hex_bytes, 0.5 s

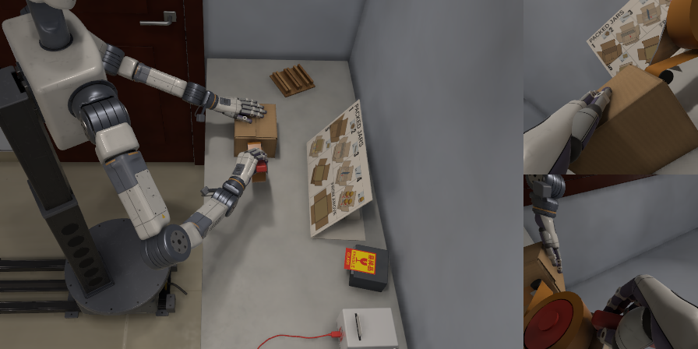R 82 1347 1008, 64 54 55, -4 -69 72, 16, tips 14 27 125, 20 57 124, 4 58 125, -12 56 119, -25 51 107. L 18 1481 1286, 38 92 1, -92 38 -2, 30, tips 56 -104 74, 27 -143 97, 4 -154 102, -17 -145 97, -40 -123 85. Base. Camera 1550, 6 81 58, 100 -7 0

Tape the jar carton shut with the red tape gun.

760A777549E4803664FC8800800800800800800800800800800800800800800800800800800800800800D838008008008008008007FD7F57EF800800800800800800800800800
